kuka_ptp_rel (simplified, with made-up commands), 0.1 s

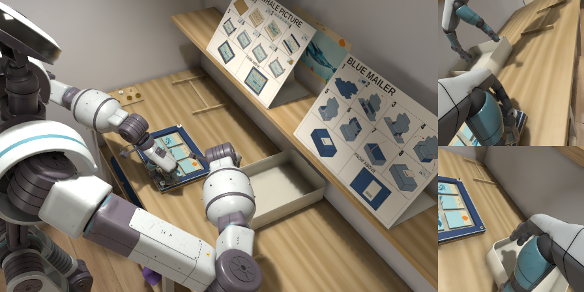R joints 68 45 -78 113 43 -57 38, 616 -52 135, 0 1 -100, 82 58 0, 110, tips 22 -7 153, 34 123 155, 9 123 155. L joints 32 54 -57 127 33 -54 20, 450 109 47, 0 1 -100, -70 71 0, 5, tips 24 -39 133, 27 -73 135, 9 -55 81. Torso joints 549. Base. Camera -25 -972 1342, 40 61 -68, 86 -51 5

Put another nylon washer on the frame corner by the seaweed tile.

R: GRIP(109.5)
L: PTP_REL {A1 -0.11, A2 -0.06, A3 -0.05, A4 -0.19, A5 -0.12, A6 0.18, A7 -0.06}
L: GRIP(0.0)
